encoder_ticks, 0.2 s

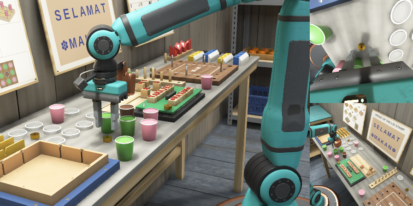R joints -31 -8 119 0 68 124, 485 251 54, 1 0 -100, 100 -6 1, 39. Camera -34 1165 455, 36 -88 -31, -93 -38 -1
1699,1956,3405,2047,2825,3458,39

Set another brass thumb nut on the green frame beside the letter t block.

1701,1966,3428,2047,2794,3457,39
